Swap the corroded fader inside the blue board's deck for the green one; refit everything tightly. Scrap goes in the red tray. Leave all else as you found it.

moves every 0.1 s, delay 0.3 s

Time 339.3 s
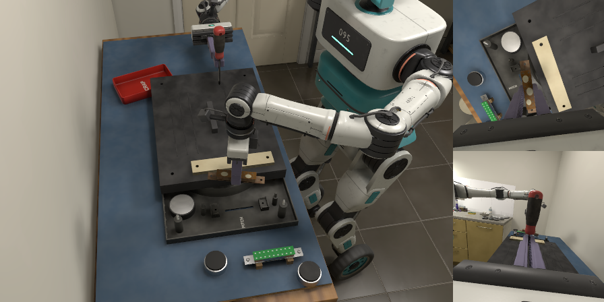C548 R494699518517506402401500483005e530672638 L504725434497600501526500597023e576662411

L485498546503549502500
L487502539503541502500
L490505529502531502500
L495511516501518501500
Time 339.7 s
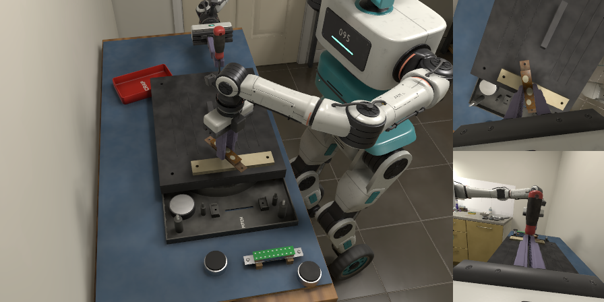C548 R494699517517506402401500483005e530672638 L497724455496600508585499553023e567664421

L498515506
L499511501501501500500
L500505499500500500519
L501502499500500500500
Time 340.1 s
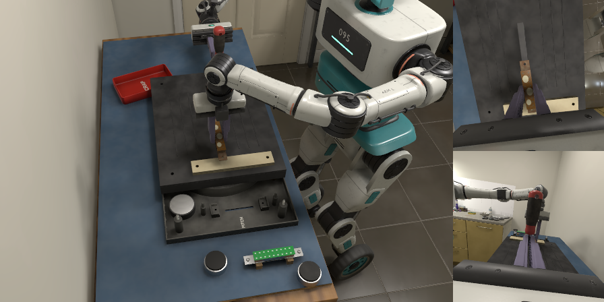C548 R494699518517506402401500483005e530672638 L493727466498599511598500517023e563667427

L501502500
hold
hold
hold
